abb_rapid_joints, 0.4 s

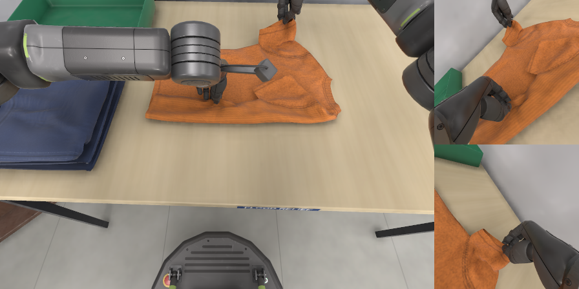R joints 98 22 -77 39 87 -59 -13, 757 -197 62, 1 0 -100, 89 46 1, 0, tips 16 50 121, 21 58 126, 4 52 124, -13 49 122, -27 51 109. L joints 101 23 -92 111 55 -82 83, 495 0 32, -4 1 -100, -99 15 4, 0, tips 14 -44 122, 17 -58 126, 3 -52 123, -13 -50 122, -27 -52 109. Torso joints 173. Base. Head 0 52. Camera 156 -1 434, 47 0 -88, 0 -100 0
T_ROB_R: MoveAbsJ [97.7,21.6,-77.4,39.0,86.8,-58.7,-12.6], vmax, fine, tool0;
T_ROB_R: g_MoveTo 0.0;
T_ROB_R: Set_thumb [16.0,49.7,121.0];
T_ROB_R: Set_index [21.2,57.7,126.5];
T_ROB_R: Set_middle [3.7,52.2,123.8];
T_ROB_R: Set_ring [-12.7,49.3,121.6];
T_ROB_R: Set_little [-27.3,51.1,108.9];
T_ROB_L: MoveAbsJ [100.5,22.7,-92.3,111.3,54.8,-82.4,82.9], vmax, fine, tool0;
T_ROB_L: g_MoveTo 0.0;
T_ROB_L: Set_thumb [13.8,-44.1,122.0];
T_ROB_L: Set_index [17.4,-57.5,125.6];
T_ROB_L: Set_middle [3.2,-52.0,123.4];
T_ROB_L: Set_ring [-12.7,-49.7,122.0];
T_ROB_L: Set_little [-27.2,-51.6,108.8];
Set_torso [173.1];
Set_base [0.0,0.0,0.0];
Set_head [0.1,51.6];

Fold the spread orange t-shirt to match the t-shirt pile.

T_ROB_R: g_MoveTo 0.2;
T_ROB_R: Set_thumb [18.8,69.1,110.3];
T_ROB_R: Set_index [19.4,37.7,118.0];
T_ROB_R: Set_middle [4.1,47.9,121.7];
T_ROB_R: Set_ring [-12.7,49.2,121.6];
T_ROB_L: MoveAbsJ [100.0,22.8,-92.7,110.8,54.1,-81.8,82.6], vmax, fine, tool0;
T_ROB_L: g_MoveTo 0.1;
T_ROB_L: Set_thumb [16.6,-56.1,117.0];
T_ROB_L: Set_index [20.3,-44.5,120.6];
T_ROB_L: Set_middle [4.4,-50.0,122.9];
T_ROB_L: Set_ring [-12.7,-51.7,122.0];
T_ROB_L: Set_little [-27.2,-53.6,109.8];
Set_base [0.2,0.0,0.0];
